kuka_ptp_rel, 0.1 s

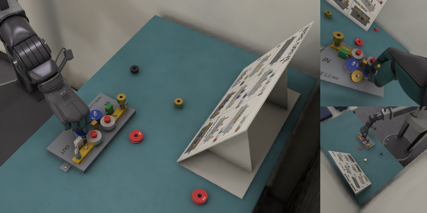R joints 12 80 49 9 -45 -15, 669 -90 60, -2 1 -100, 100 -2 -2, 3, tips 14 31 121, 16 67 123, 7 31 72, -8 29 66, -17 31 57. Torso joints 703. Base. Camera 1230 -417 890, -41 48 -77, 75 66 1

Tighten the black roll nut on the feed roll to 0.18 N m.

PTP_REL {A1 -2.38, A2 -0.10, A3 1.7, A4 -10.30, A5 -2.37, A6 18.19}
GRIP(0.0)
SET_thumb({thumb_x 1.1, thumb_y -1.1, thumb_z -0.1})
SET_ring({ring_x 0.1, ring_y -0.1, ring_z -1.9})
